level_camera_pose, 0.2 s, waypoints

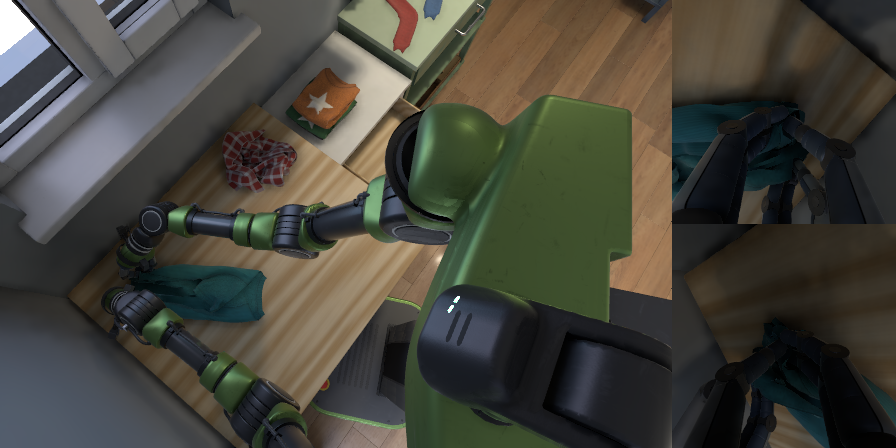R -497 1118 192, -29 93 -24, 69 38 62, 0, tips 0 -5 145, 12 5 147, -12 4 147. L -496 1118 113, -20 98 10, -94 -22 27, 0, tips 0 6 145, 12 -4 146, -12 -5 146. Base. Camera 1918, 3 96 28, 100 -3 0
R376779298471593476569538562000t500500500i500500500m500500500 L376780278480598510406478527000t500500500i500500500m500500500 B500500500

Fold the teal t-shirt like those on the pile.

R376781297472593474573538557000t500526484i500479488m500479488 L376781279482598513406480527000t500475485i500520489m500520489
